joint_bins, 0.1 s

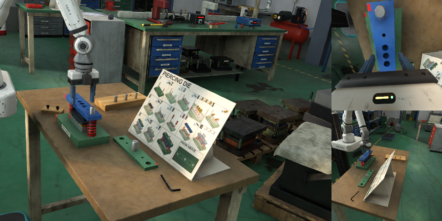R joints 23 22 133 1 25 61, 406 -143 139, 0 1 -100, 99 10 0, 67. Torso joints 608. Base. Camera 40 -1427 652, 47 80 -37, 88 -46 11

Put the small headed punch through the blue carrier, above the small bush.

121 129 122 128 133 135 78 128 128 128 128
